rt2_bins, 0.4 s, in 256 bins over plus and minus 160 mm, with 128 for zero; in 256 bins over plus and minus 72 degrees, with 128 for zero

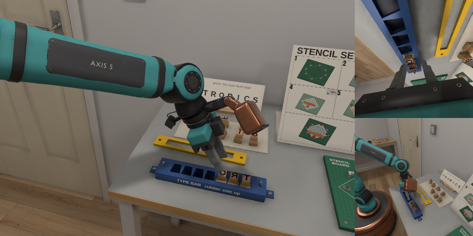R 636 59 71, 41 -26 -87, 54 84 0, 41. Camera 369 -419 542, 26 80 -54, 96 -29 2

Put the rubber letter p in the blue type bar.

0 144 202 130 128 128 132 161
